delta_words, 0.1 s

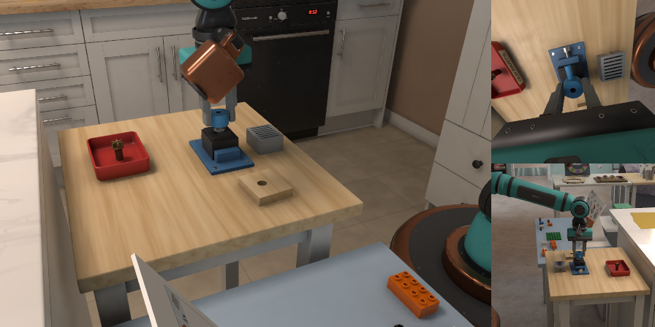R -45 300 701, 3 100 1, 92 -3 40, 33. Camera 378, 0 49 87, 100 -1 0

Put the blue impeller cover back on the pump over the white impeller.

R left 2 down 10 tipaway 1 tipright 3 close 15
